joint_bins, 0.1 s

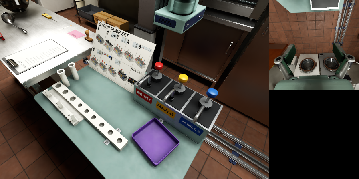R joints 47 104 180 266 0 -104 -47, 646 -645 378, 0 0 -100, 1 100 0, 96. Torso joints 705. Base. Camera 497 -1040 634, -42 52 -75, 76 65 2

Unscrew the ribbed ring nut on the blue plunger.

128 128 126 126 128 128 148 255 128 128 128 128
